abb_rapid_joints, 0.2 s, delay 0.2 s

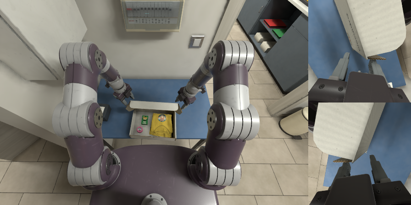R joints 3 33 19 106 30 24 -148, 432 -160 220, 2 21 -98, 89 44 11, 51. L joints 2 37 18 99 25 30 -148, 455 156 222, -1 -21 -98, -83 55 -11, 50. Torso joints 833. Base. Head 0 58. Camera 12 0 915, 53 0 -85, 0 -100 0
T_ROB_R: MoveAbsJ [2.8,33.2,19.5,105.6,30.4,24.3,-147.5], vmax, fine, tool0;
T_ROB_R: g_MoveTo 50.8;
T_ROB_L: MoveAbsJ [2.2,36.6,18.0,98.9,25.0,30.0,-148.5], vmax, fine, tool0;
T_ROB_L: g_MoveTo 50.0;
Set_torso [833.4];
Set_base [0.0,0.0,0.0];
Set_head [0.0,58.0];

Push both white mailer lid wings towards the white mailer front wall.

T_ROB_R: MoveAbsJ [2.0,33.2,18.7,107.0,31.5,23.6,-136.3], vmax, fine, tool0;
T_ROB_R: g_MoveTo 46.8;
T_ROB_L: MoveAbsJ [1.5,36.2,17.8,100.3,25.9,29.3,-137.1], vmax, fine, tool0;
T_ROB_L: g_MoveTo 47.0;
